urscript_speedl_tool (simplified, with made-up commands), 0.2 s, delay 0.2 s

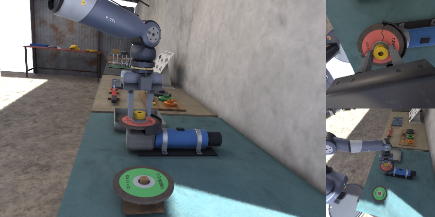R -50 203 647, 1 100 0, 93 -1 37, 43. Camera 320, 3 27 96, 99 -10 0

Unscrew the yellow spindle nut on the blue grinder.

speedl(in_tool([0.000, 0.000, 0.000, 0.02, 0.00, 2.06]), a=5)
rq_move(155)
